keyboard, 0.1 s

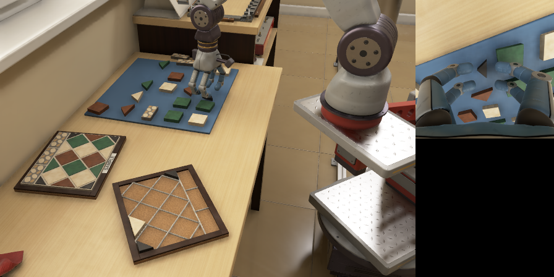R -2 637 1127, 0 100 0, -54 0 -84, 34, tips 18 -26 131, 18 25 131, -18 25 131, -18 -25 131. Base. Camera 670, 0 59 81, 100 0 0

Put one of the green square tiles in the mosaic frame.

> f2 x2 thumb 0 3 -1 index 0 -2 0 middle 0 -2 0 ring 0 2 0
